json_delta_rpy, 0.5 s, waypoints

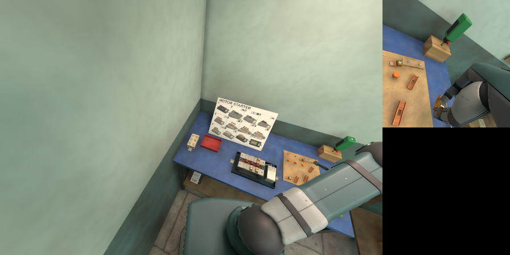R 380 -554 143, -1 -6 -100, 53 -85 4, 3, tips 15 34 124, 16 60 126, 7 45 63. Base. Camera 15 179 956, 62 6 -78, 9 -100 0

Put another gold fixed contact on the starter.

{"arm": {"position": {"x": 48.7, "y": 105.2, "z": 18.9}, "rotation": {"roll": 0.6, "pitch": -0.2, "yaw": 8.6}, "grip": 0.00, "thumb": {"thumb_x": 1.3, "thumb_y": 9.8, "thumb_z": -2.4}, "index": {"index_x": 1.4, "index_y": -9.7, "index_z": -2.9}, "middle": {"middle_x": 0.0, "middle_y": 0.4, "middle_z": -0.7}}}
